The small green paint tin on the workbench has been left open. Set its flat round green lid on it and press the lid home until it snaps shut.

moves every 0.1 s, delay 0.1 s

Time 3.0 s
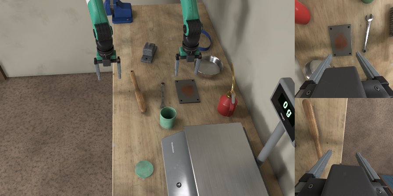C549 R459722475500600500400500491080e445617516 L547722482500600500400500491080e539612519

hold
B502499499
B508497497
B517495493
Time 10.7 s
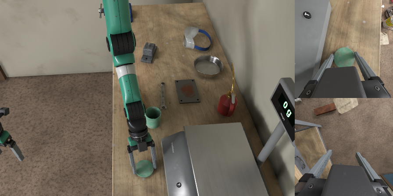C549 R378722375500600500404500526080e379617418 L500740372514589456405500469069e479641441

L509458542500480500500
L511459553500477500500
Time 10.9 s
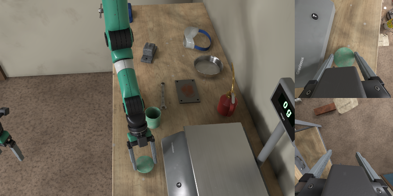C549 R378722375500600500404500526080e379617418 L501734376518589457408500462069e476641451

L512463561500475499500
L513469566500474499500
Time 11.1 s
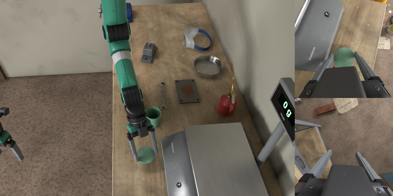C549 R378722375500600500404500526080e379617418 L502728384522589460413500451069e473640460

L513475569500474499500
L513481572500474499500
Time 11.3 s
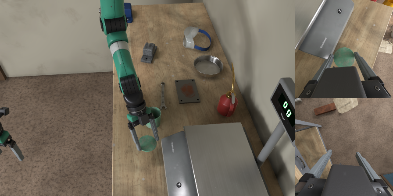C549 R378722375500600500404500526080e379617418 L504723394528589463420500439069e469638469

L513487573500475500500
L513493573500475500500
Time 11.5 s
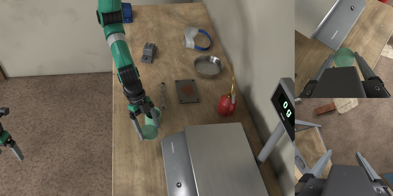C549 R378722375500600500404500526080e379617418 L506720405533589467429500429069e464635476

L511499563500479500500
L508505552500483499500
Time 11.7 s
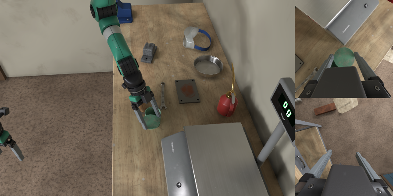C549 R378722375500600500404500526080e379617418 L508719416536589472439499421069e455632477

L506508536500488499500
L504510523
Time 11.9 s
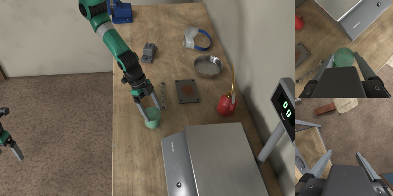C549 R378722375500600500404500526080e379617418 L509720424539589475446500416069e447630473

L503507512
L502505506
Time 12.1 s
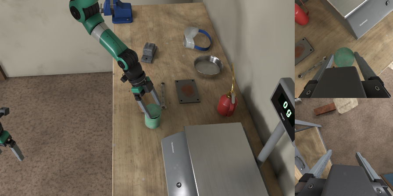C549 R378722375500600500404500526080e379617418 L510721427540588476450500414069e444630469

hold
hold
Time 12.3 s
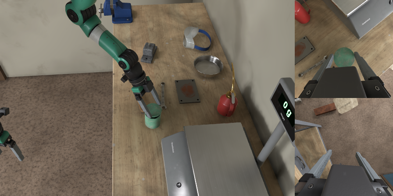C549 R378722375500600500404500526080e379617418 L510722428541588477450500413069e443630467

hold
hold
